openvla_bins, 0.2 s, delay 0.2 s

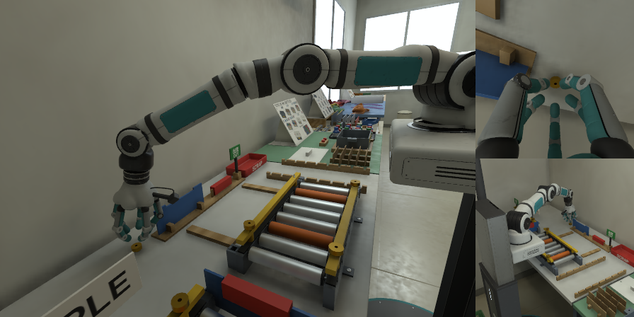R -271 194 629, -13 94 30, -88 3 -48, 39, tips 0 -27 146, 25 -8 147, 16 22 146, -16 22 146, -26 -8 146. Base. Camera 421, -8 -95 -31

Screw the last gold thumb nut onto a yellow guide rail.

127 137 130 128 128 127 62 128 128 128 128 128 128 128 128 128 128 128 128 128 128 128 128 128 128
